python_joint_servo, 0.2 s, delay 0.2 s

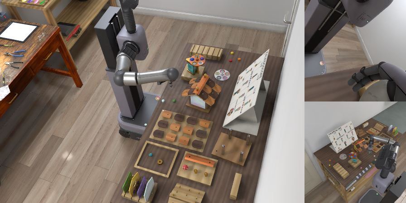R joints 137 68 49 98 -37 -94 -94, 389 -242 112, 0 0 -100, -49 87 0, 28, tips 13 19 104, 20 59 106, 5 59 106, -8 34 55. Torso joints 668. Base. Camera 938 -1414 1527, -33 55 -77, 92 37 -13
arm.servo_j([2.385, 1.194, 0.849, 1.712, -0.654, -1.639, -1.642])
arm.gripper.move(0.028)
arm.move_thumb(0.013, 0.019, 0.104)
arm.move_index(0.020, 0.059, 0.106)
arm.move_middle(0.005, 0.059, 0.106)
arm.move_ring(-0.008, 0.034, 0.055)
torso.move(0.668)
base.move(0.000, 0.000, 0.000)

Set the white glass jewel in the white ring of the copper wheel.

arm.servo_j([2.397, 1.431, 0.760, 1.757, -0.842, -1.704, -1.764])
arm.move_thumb(0.012, 0.020, 0.105)
arm.move_index(0.020, 0.060, 0.105)
